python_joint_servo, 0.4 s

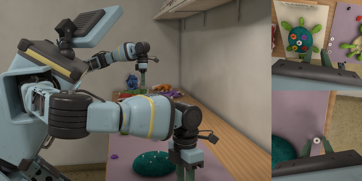R joints 127 66 -102 89 -89 82 5, 535 -453 27, 0 -1 -100, 31 -95 1, 37. L joints 137 62 -87 98 100 -104 -150, 507 373 192, -1 -1 -100, -13 -99 1, 28. Torso joints 322. Base. Camera 352 -1102 440, 7 98 -19, 100 -8 -3
right.servo_j([2.211, 1.145, -1.783, 1.553, -1.548, 1.423, 0.090])
right.gripper.move(0.037)
left.servo_j([2.393, 1.086, -1.527, 1.718, 1.740, -1.813, -2.611])
left.gripper.move(0.028)
torso.move(0.322)
base.move(0.000, 0.000, 0.000)

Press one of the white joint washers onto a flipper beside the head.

right.servo_j([2.208, 1.143, -1.784, 1.551, -1.549, 1.418, 0.091])
right.gripper.move(0.000)
